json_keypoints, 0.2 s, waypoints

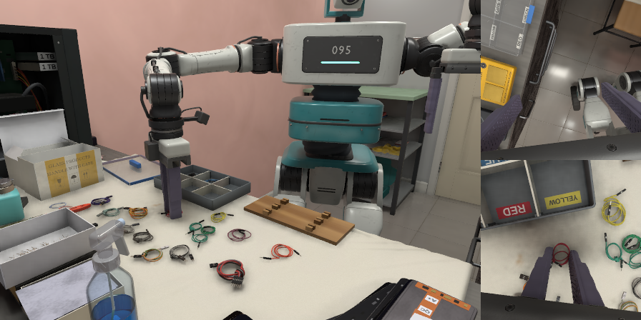R 518 -340 12, 0 0 -100, 71 70 0, 27. L 314 265 182, 0 0 -100, 0 -100 0, 128. Camera 1098 -43 331, -92 -23 -31, -24 97 0
{"right": {"points": [518.2, -340.2, 132.0, 501.4, -356.4, 12.0, 534.6, -323.7, 12.0]}, "left": {"points": [314.3, 265.4, 301.8, 314.4, 191.4, 181.8, 314.3, 339.4, 181.8]}}

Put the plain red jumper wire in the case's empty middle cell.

{"right": {"points": [517.2, -340.4, 136.0, 501.5, -355.5, 16.0, 532.6, -325.0, 16.0]}, "left": {"points": [314.5, 265.3, 301.9, 314.7, 191.3, 181.9, 314.5, 339.3, 182.0]}}
